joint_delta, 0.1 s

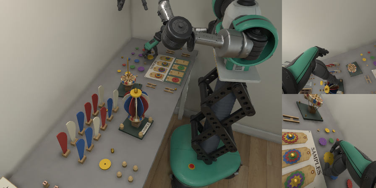R joints -4 33 4 94 55 -59 -36, 434 -337 53, -1 1 -100, 87 49 0, 25, tips 17 19 107, 17 74 108, 6 44 64, -10 41 57, -21 41 52. L joints 98 14 -61 87 59 -107 61, 500 -15 541, 0 0 -100, -100 0 0, 96, tips 15 12 123, 21 -106 124, 4 -106 125, -13 -107 122, -28 -104 102. Torso joints 373. Base. Camera 343 1046 975, 8 -73 -68, -99 -12 0

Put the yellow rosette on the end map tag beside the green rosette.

R377519573602536493507485t500506499i501494498m500500500r500501499l500500500 B500500500
